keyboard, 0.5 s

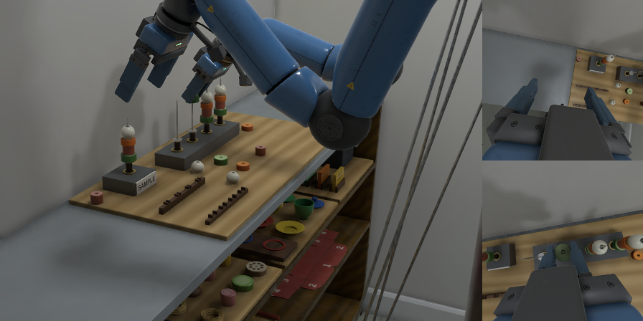R -106 487 1690, -53 81 25, 42 -1 91, 31. L -167 343 1240, -46 86 21, 42 0 91, 94. Base. Camera 651, 1 36 93, 100 -2 0

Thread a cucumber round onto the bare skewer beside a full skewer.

R> f34 x3
